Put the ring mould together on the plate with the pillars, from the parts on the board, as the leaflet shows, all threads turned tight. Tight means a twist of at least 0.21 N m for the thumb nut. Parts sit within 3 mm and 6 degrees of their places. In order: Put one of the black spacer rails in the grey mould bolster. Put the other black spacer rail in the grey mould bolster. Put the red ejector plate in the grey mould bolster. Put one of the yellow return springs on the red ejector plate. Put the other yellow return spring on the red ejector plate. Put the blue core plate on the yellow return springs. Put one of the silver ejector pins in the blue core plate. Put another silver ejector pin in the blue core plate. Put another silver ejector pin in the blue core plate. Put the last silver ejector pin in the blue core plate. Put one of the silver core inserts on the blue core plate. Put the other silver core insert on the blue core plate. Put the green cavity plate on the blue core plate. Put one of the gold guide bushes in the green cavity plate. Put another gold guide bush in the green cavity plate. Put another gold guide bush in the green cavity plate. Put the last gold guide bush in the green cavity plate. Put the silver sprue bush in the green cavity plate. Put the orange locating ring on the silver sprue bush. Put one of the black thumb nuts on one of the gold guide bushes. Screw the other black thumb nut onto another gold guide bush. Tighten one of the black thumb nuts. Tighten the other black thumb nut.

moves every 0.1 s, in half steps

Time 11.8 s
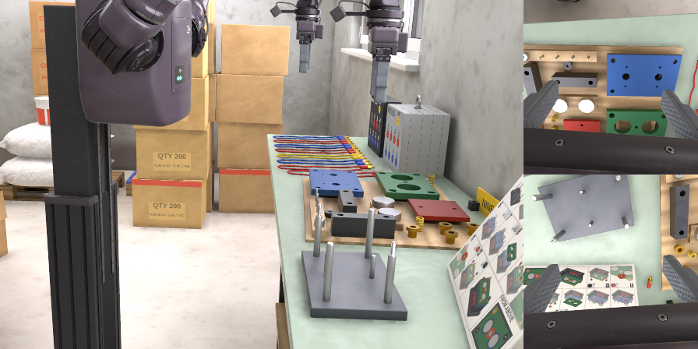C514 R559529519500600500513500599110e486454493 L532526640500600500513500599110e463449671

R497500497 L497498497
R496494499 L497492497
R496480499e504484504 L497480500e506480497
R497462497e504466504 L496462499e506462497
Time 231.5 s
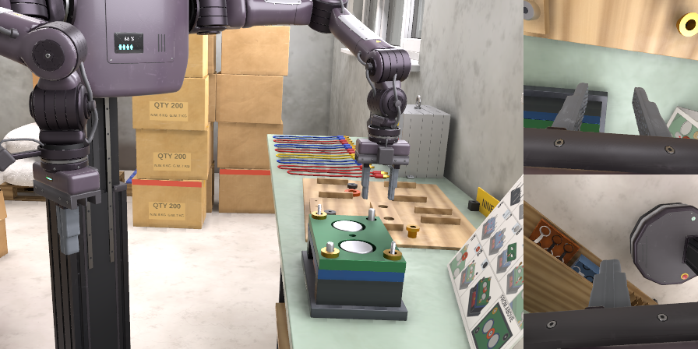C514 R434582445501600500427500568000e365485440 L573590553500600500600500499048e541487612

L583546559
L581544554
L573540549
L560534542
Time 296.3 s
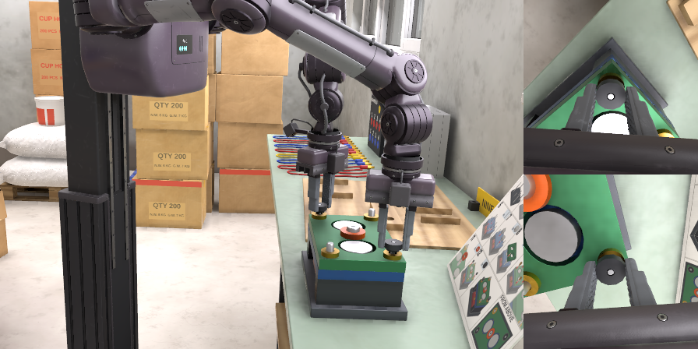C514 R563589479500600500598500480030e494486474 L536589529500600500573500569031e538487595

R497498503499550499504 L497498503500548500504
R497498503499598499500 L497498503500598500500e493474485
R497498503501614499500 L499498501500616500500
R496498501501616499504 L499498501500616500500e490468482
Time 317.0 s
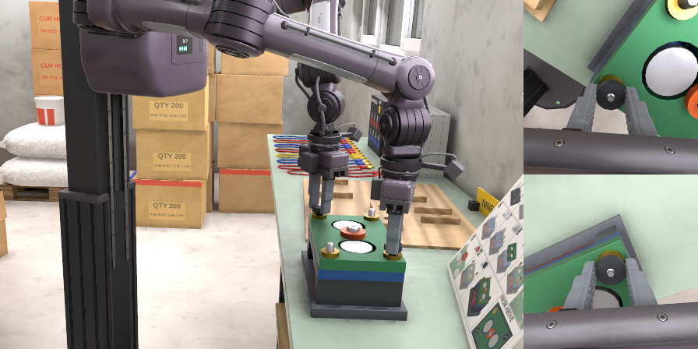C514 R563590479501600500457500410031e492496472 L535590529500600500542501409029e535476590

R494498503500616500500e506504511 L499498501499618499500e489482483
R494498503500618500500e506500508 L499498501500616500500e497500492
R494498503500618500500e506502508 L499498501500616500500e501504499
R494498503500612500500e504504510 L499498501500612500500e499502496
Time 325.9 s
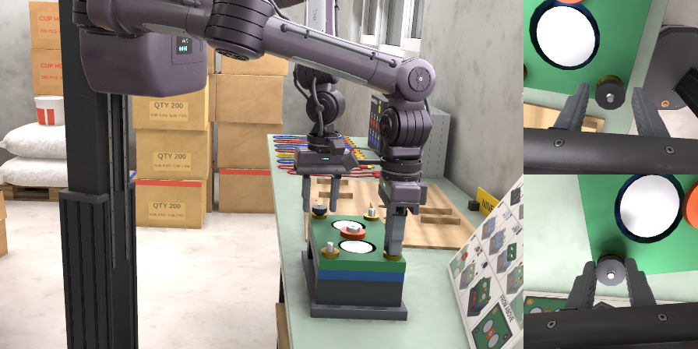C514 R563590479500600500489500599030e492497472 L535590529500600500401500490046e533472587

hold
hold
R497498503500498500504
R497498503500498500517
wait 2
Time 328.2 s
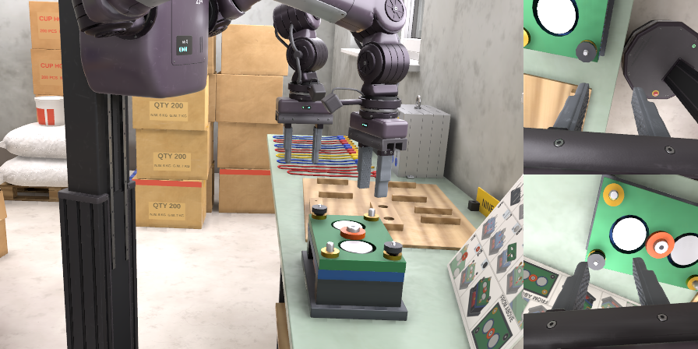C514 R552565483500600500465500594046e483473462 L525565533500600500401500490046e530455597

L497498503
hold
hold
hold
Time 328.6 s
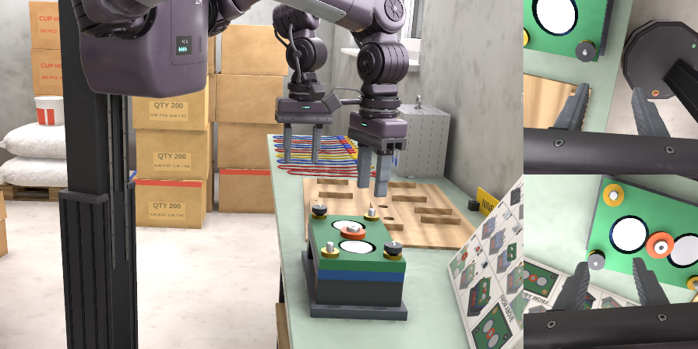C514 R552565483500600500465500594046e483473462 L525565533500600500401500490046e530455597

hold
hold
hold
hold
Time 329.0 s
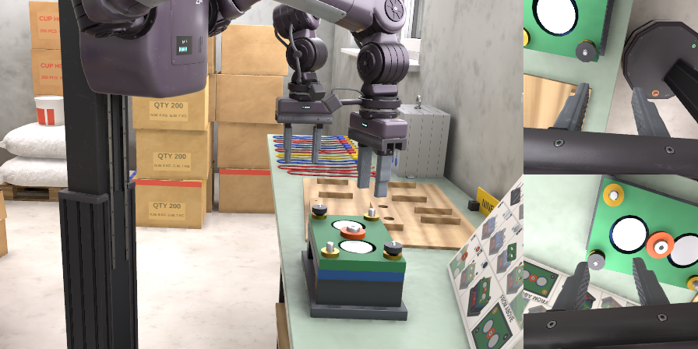C514 R552565483500600500465500594046e483473462 L525565533500600500401500490046e530455597

done
